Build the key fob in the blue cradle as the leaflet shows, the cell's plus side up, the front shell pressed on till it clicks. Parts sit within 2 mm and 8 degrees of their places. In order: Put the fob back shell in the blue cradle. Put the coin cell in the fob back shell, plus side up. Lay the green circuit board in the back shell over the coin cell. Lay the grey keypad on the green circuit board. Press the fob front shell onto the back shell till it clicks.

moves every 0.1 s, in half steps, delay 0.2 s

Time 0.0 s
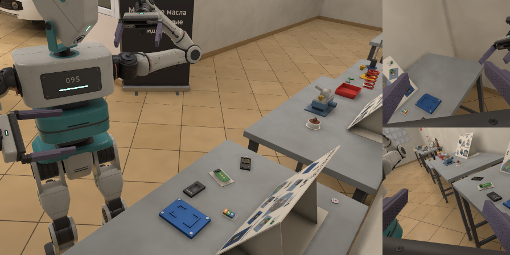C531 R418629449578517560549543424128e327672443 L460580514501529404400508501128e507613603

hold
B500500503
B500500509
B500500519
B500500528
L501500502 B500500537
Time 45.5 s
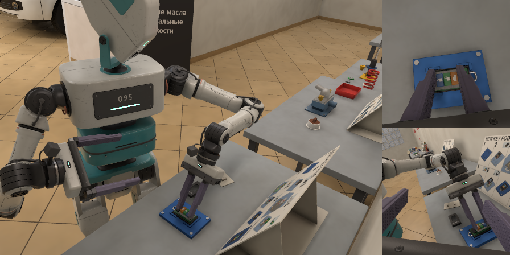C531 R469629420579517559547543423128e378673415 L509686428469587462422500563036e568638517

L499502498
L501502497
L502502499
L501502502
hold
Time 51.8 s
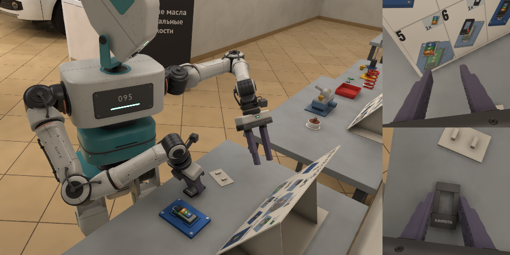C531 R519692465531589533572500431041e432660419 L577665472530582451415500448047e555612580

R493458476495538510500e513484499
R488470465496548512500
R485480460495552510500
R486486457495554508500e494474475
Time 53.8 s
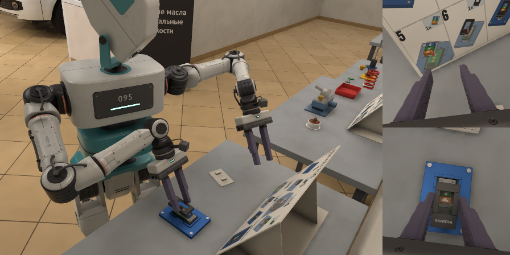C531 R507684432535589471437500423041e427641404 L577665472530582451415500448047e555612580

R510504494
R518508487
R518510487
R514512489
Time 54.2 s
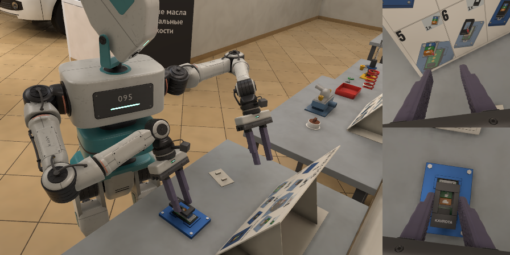C531 R509684431535589472437500423041e428641404 L577665472530582451415500448047e555612580

R509512495
R503510498
R500508500
R500506500
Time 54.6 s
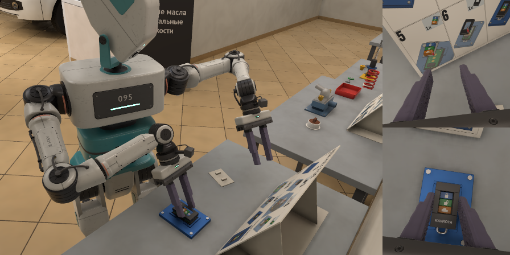C531 R511687429535589472437500423041e428641405 L577665472530582451415500448047e555612580

R500504500
hold
R500502500
R498504501
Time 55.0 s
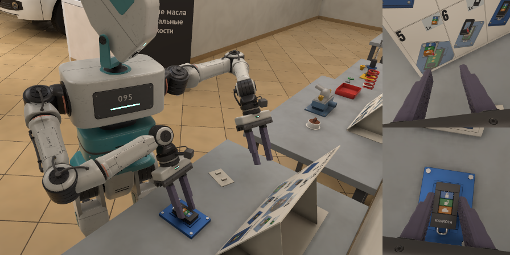C531 R511688429535589472437500423041e428642405 L577665472530582451415500448047e555612580

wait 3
R498508501
R498514501501500502500
R498520501502500503500
R498528501505500504500
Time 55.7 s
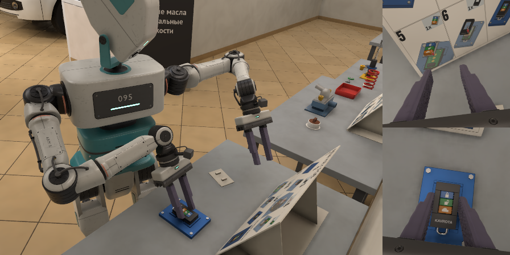C531 R511688429536589471437500423041e427642405 L577665472530582451415500448047e555612579

R497536502506500506500
R497542502
R497542502504500507500
R497538502
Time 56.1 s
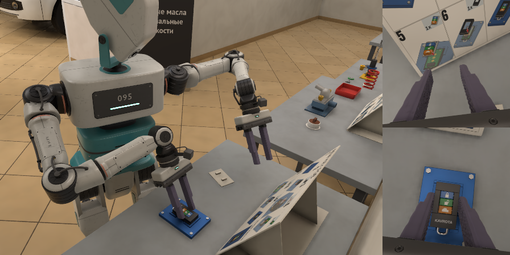C531 R511689429535589472437501423041e427643405 L577665472530582451415500448047e555612579

R497528502503500505500
R498518501502500503500
R498508501501500502500
R498502501500500500500
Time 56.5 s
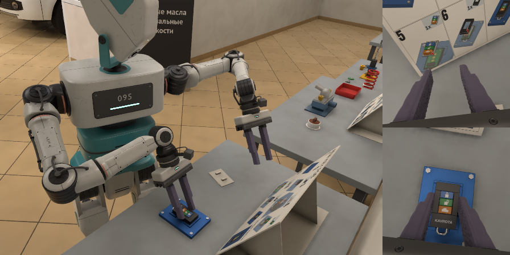C531 R511689429535589471437500423041e428642405 L577665472530582451415500448047e555613580

R498498501
R500496500
hold
hold
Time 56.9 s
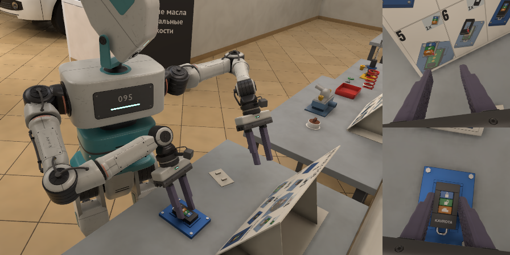C531 R511688429535589471437500423041e428642405 L577665472530582451415500448047e555613580

hold
R500502500
R500504500500500500515
R500504500
hold
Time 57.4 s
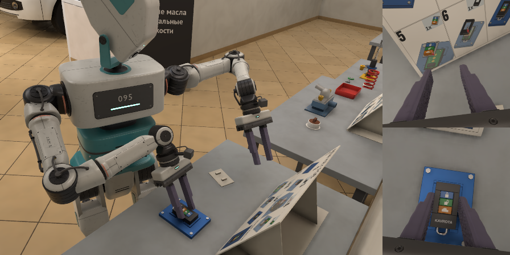C531 R511688429535589471437500423041e428642405 L577665472530582451415500448047e555612580

hold
hold
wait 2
R498492501
R498478501
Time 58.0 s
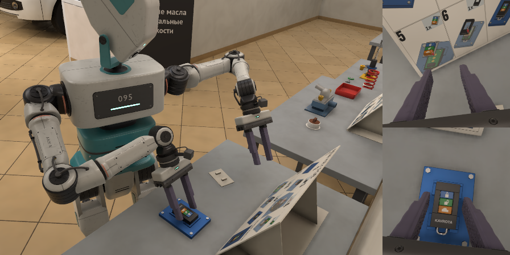C531 R511689429535589471437500423056e428642405 L577665472530582451415500448047e555612580

R492458502
R483442506
R467432508e495440480
R458430511e488410472
